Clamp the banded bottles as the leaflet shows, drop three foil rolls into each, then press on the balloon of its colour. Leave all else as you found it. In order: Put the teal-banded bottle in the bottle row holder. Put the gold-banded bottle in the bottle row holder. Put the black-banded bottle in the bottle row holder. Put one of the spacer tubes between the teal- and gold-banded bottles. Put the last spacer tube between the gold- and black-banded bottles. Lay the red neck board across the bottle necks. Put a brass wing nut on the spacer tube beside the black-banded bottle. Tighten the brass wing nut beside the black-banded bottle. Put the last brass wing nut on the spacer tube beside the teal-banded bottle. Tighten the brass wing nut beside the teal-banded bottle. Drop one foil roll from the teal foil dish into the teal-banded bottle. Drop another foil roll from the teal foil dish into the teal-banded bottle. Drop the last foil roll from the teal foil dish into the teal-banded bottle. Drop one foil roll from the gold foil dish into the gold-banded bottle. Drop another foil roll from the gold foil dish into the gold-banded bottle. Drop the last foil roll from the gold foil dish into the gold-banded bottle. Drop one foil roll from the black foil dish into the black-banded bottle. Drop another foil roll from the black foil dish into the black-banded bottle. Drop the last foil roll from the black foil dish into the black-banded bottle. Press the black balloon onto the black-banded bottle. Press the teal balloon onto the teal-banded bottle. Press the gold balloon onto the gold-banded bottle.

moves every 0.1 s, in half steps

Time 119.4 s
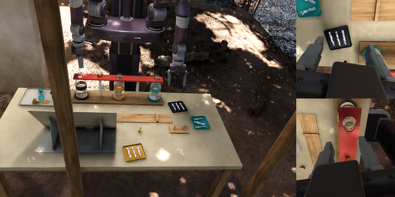C538 R416699566500600500468500595050e420573580 L567713552509598481401512512082e555589579

R399462477500492500500 L427558440483516498500e454564448
R398468471500490500500 L429560439483516498500
R401472467501490502500 L430560441484516500500
R402472466499492503500 L431560440485514502500
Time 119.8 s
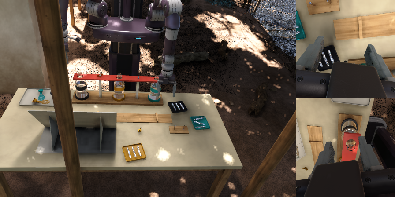C538 R395692560501600500462500592050e410571585 L552726539508595470403515521082e545602569

R410472471499492503500 L431560440483512503500
R425474478501492502500 L433558439483510503500
R456484488 L433558439484508504500
L434558436486508508500
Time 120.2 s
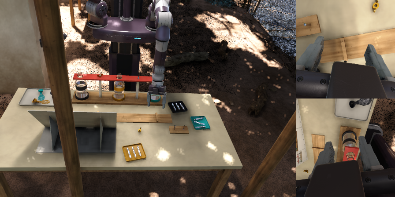C538 R380687555501600500458500591050e404572586 L538739525504591460405516526082e535618563

R498498501499500503500 L432558437486508515500
L433556439488506523500
L439552445493506525500
L449544455496506521500
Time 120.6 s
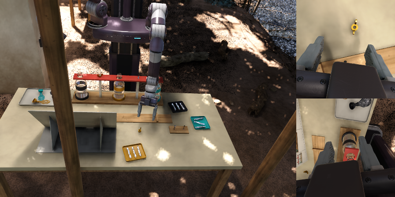C538 R380687555500600500458500591050e404572586 L524751512491588454405505530082e530634560

R502498503 L469524474496504514500
L489506493
hold
hold
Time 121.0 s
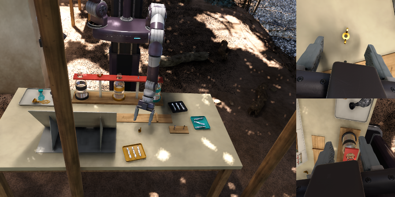C538 R380687555500600500458500591050e404571586 L520755509485587453405500531082e529638559

hold
hold
R503498501
R505498501
